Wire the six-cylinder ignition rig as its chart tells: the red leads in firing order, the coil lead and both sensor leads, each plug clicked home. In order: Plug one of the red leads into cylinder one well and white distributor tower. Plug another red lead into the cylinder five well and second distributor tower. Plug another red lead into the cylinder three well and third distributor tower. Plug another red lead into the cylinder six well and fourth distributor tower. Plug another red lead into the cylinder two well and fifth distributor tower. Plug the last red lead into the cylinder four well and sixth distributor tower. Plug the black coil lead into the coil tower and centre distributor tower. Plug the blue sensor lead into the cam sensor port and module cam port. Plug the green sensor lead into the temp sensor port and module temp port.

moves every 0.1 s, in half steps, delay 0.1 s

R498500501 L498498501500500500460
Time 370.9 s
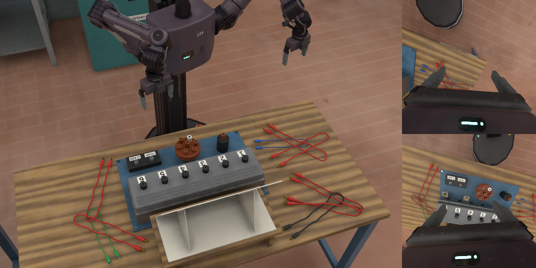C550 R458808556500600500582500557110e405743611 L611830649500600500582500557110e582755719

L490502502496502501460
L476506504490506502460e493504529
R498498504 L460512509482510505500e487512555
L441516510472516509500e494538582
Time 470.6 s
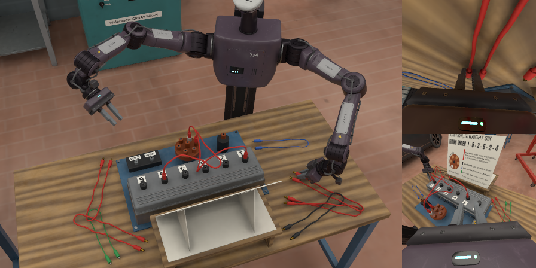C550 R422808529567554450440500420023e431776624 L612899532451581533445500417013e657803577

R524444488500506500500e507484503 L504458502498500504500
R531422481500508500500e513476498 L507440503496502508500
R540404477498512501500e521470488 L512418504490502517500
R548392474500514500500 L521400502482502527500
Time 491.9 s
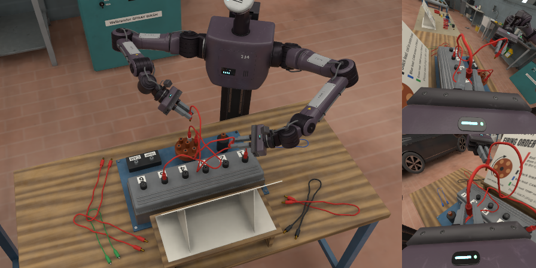C550 R492823552581548466461500408014e411802650 L529819512409537517508476597013e639780569

R553498499500494500500e502480464 L563498510499492498500 B507487483
R554498501499492498500e501482463 L564496511499494498500e541506535 B507487482
R556496503497492500500 L566496510500494500500 B508487481
R558500499500494500500 L567500509500492500500 B508486481
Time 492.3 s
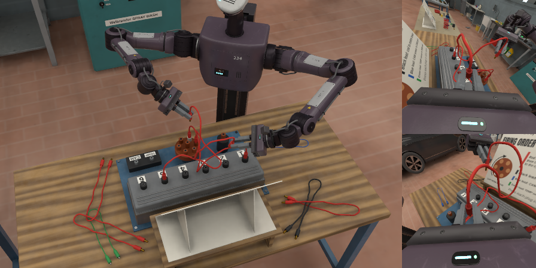C550 R492823552581547466461500408014e404799648 L529819512409538516508477597013e639781570

R558498499500492500500 L567500509500494500500 B508486481
R559498500500492500500 L568498511500494500500 B508485481
R559498500500492500500 L568498511500492500500 B508485480
R557498501499492498500 L568498511500492500500 B508486481
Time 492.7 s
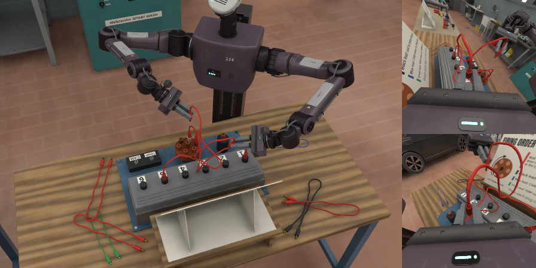C550 R492823551581548466461500408014e398797644 L529819512409537516508477597013e637784573

R556498500499494498500 L568498511502494499500 B508486481
R557500501500494500500 L568498511502494499500 B508486481
R554500501498492501500e511482453 L565498509499494498500 B508486481
R552498501500492500500e511484453 L561498511499494498500 B508487482
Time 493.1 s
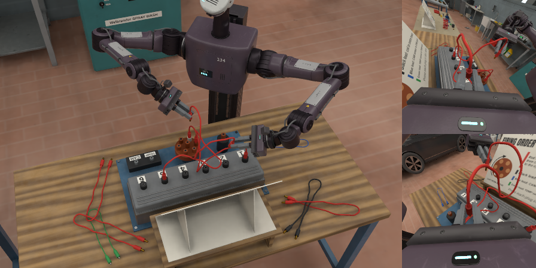C550 R491823552581548466461500408014e392794640 L529819512409537517508477597013e633790574

R549498500500494500500 L560500509500494500500 B507487483
R549498500499494498500 L557500509500494500500 B507488484
R546498500499494498500 L556498510499494498500 B506489485
R542498500500494500500 L552498508500494497500 B506490486
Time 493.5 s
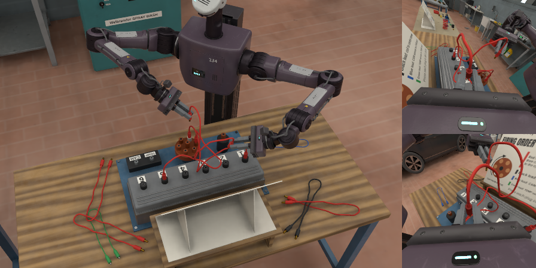C550 R491823552581547465461500408014e387793637 L529819512409537517509477597013e628804573

R538498502500496500500 L547498508502496499500 B506490487
R536498502500496500500 L545498508500496500500 B505491488
R530500501500496500500 L537498508499496498500e502524506 B504492489
R526498502497496500500 L535498508499496498500e502516506 B504493490
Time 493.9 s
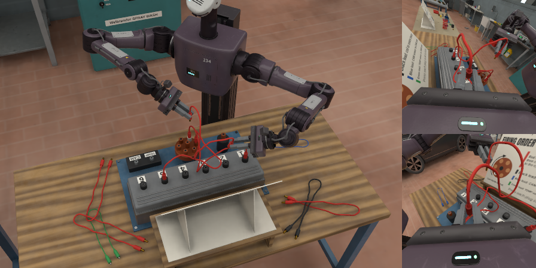C550 R491823551581548465460501408014e385792634 L528819512409537517509477597013e621814570

R524496503 L530498508e501510504 B504494492
R518498502500498500500 L523496506500498500500e501506504 B503495494
R514500502500498500500 L518500505 B502496495
R510498503500498500500 L512500504500498500500 B501497496
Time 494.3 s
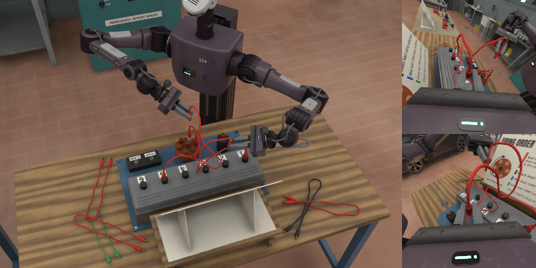C550 R491823551581548465460500408014e383791633 L528819512409537517509477597013e617817568

R505498504
L503496505
hold
L500498503
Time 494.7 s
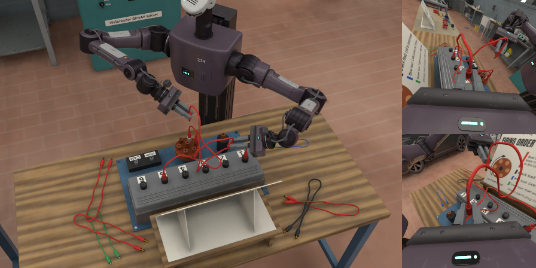C550 R491823552581548465460500408014e383791633 L529819512409537517509477597013e616818568

hold
hold
hold
hold
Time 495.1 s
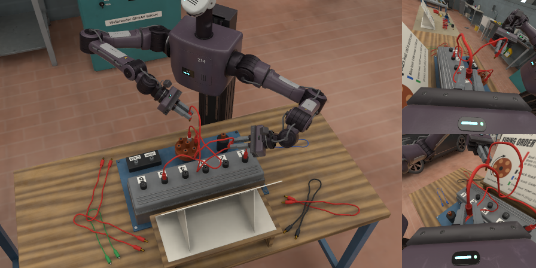C550 R491823552581548465460500408014e383791633 L529819512409537517509477597013e616818568

R498492504503500508500 L499502506497502492500
R496486505506500515500 L496506505496506483500
R490482507510500525500 L492512506492508471500
R487480509512498528500 L489518505489510459500
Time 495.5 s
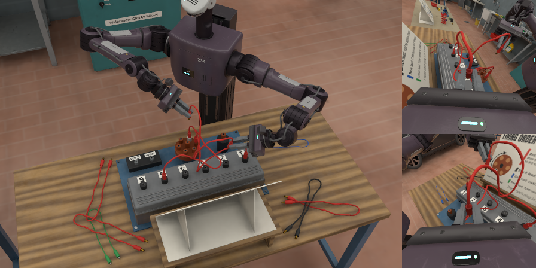C550 R490821552575558468460500408014e385785631 L528821512415549519510479597013e616808567

R485486510508498519500 L477524502483510455500
R487498509502498506500 L463532496478508462500e469406480
R487518506492498486500 L451534493477508482500
R493538505487498470500 L447536493481508504500
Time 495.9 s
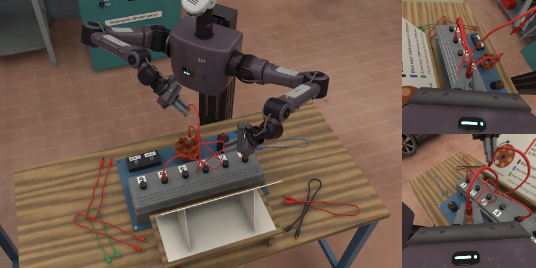C550 R487821553573561470462500408014e385783632 L520828511432572516513490599013e612789563

R500556503487498468500 L455540495488508521500
R504570502490500475500 L466544500493508529500
R507582503492500486500 L480552502497506527500
R506588501e500540490 L489556505498504518500
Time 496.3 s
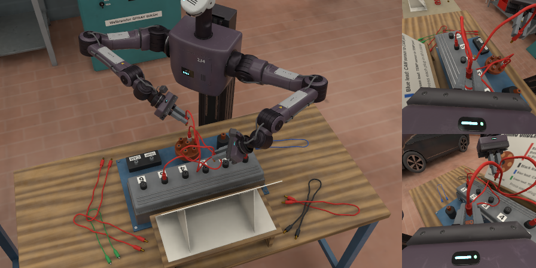C550 R488836553583545466462500407014e381799635 L512838510422561516520499598013e613796563

R503586500e501530484 L493554507498502511500
R501580502e501532484 L492548510
R501570502e504532485 L487536516500500500500
R504558502e506526484 L482526523
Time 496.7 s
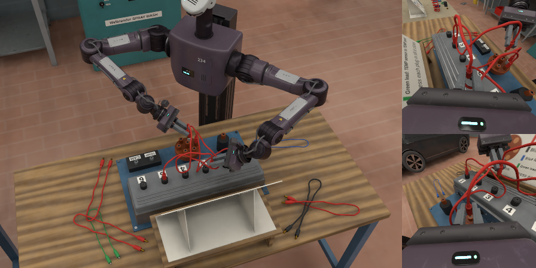C550 R489854553583544466463500407014e381806632 L510849512420557517521500598013e614800563

R512542499 L478512525
R518532495 L480504524
R523518494 L487502519
R521508492 L492500513
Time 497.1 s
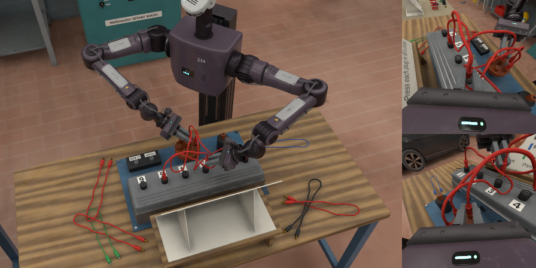C550 R493862551583544466463500407014e383810628 L506852516420557517521500598013e614800563

R518502495 L496498508
R512500499
R503500500
hold
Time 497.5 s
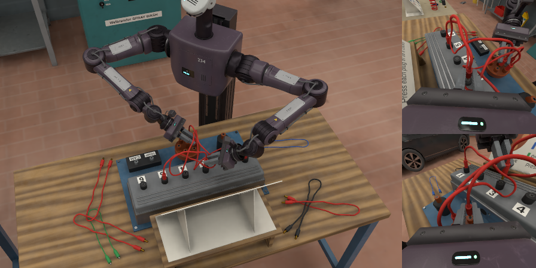C550 R495863550583544466462500407014e385811625 L506852516420557517521500598013e614800563

R500498503
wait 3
R498498504 L499498506
R496500505 L497498507
hold
hold
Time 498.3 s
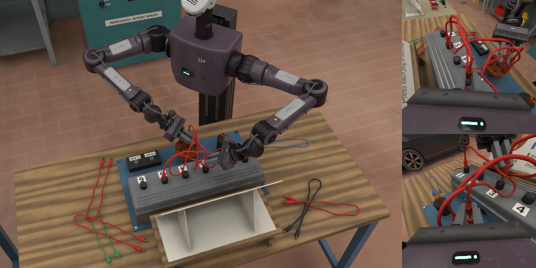C550 R495863550583544466462500407014e385811625 L505852517420557517521500598013e614800563

R500498503
hold
L500500503
L501504502
L501510502
L502514503
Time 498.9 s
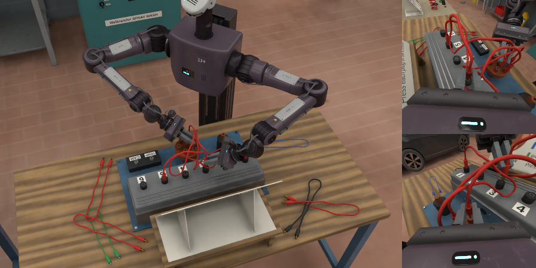C550 R495863550583544466462500407014e385811625 L505853517420557517521500598013e614800563

L501518504
L500520503
L500522503
L500532503
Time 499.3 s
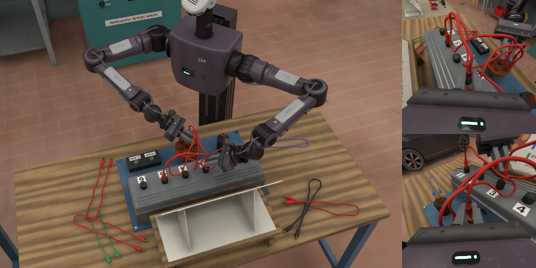C550 R495862551583544466463499407014e385810625 L506855517419555517521501598013e613800563

L500538503
R496500498502500499500 L500544503
L498526504
R500498503
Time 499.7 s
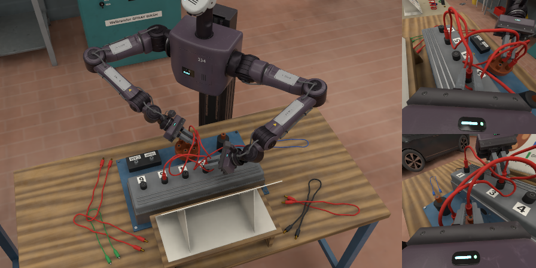C550 R495862551583544466462500407014e385811625 L506858517419556518522500598013e613799562

L498518504
L498512504
L498506504
L498500504
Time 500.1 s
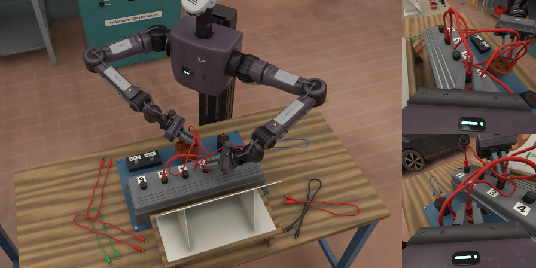C550 R495863550583544466462500407014e385811625 L506858517420557518521500598013e613799562

L498496504
hold
L498498504
L498502504
L500504503
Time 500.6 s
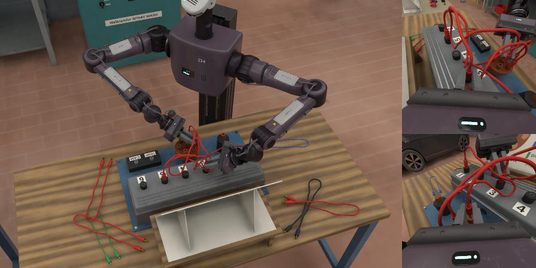C550 R495863550583544466462500407014e385811625 L506858517420558517521500598013e613799562

hold
hold
hold
hold
R498504501
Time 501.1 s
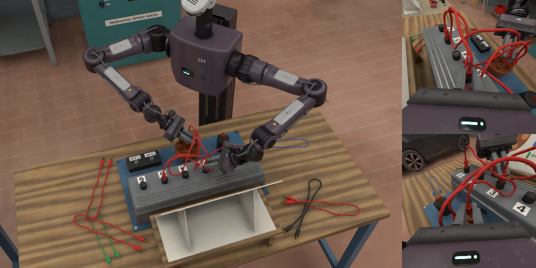C550 R495863551583544466462500407014e385811625 L506858517420557517521500598013e613799562

R500508500
R501510502
R501510502
hold
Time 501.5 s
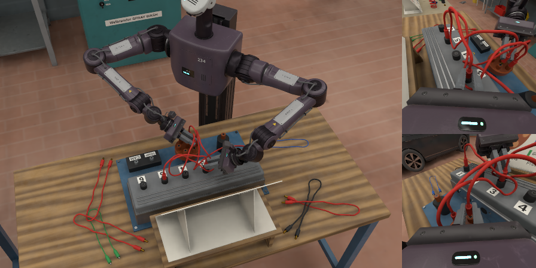C550 R495865550583544466462500407014e385812625 L506858517420557517521500598013e613799562

hold
R500500503
hold
L500498503500500500500
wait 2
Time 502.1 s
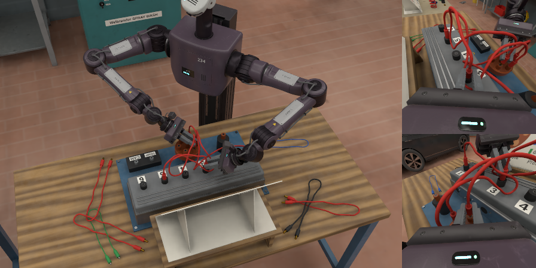C550 R495865550583544466462500407014e385812624 L506858517420557518521500598013e613799562

hold
R498498501 L500498503500500500514
L500498503500500500509
R498504501500502500500
R500510503
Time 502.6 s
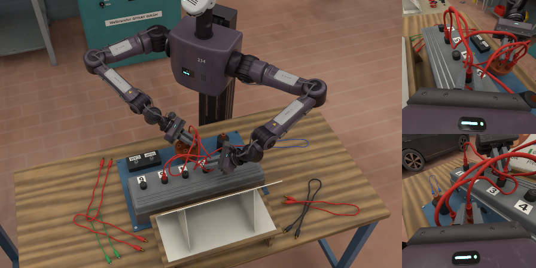C550 R495866550583544466462500408014e385812624 L506858516420557518521499598023e613799562

R501514504 L504496502
R500520503 L510492503497500500500
R500530503 L518482502
R500538503 L525470497
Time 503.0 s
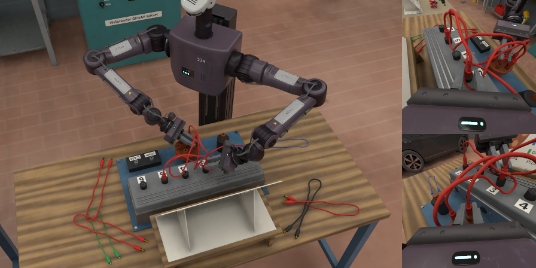C550 R495867550584542465462499408014e385814625 L508855517420557517521501598022e614802564

R501544502 L527452493501500502500
R501530502 L525432494
L520412498
L514402500
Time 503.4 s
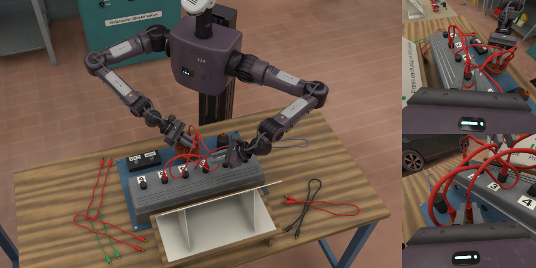C550 R495870550583543465462500408014e385815624 L513839515419556517521501598022e616806566

R501518502 L507406500
R501512502 L504418499
R501504502 L503440500
R501500502 L503460500
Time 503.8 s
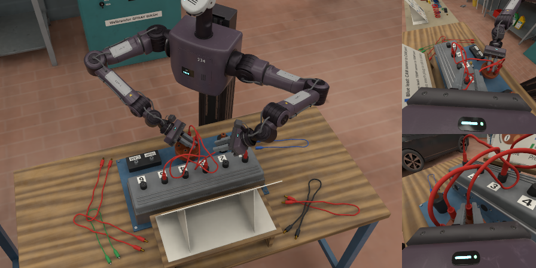C550 R495870550583544466462500408014e385815624 L514824515419557517521500598022e615801565

R501498502 L501478502
hold
R501502502 L499498506
R501504502
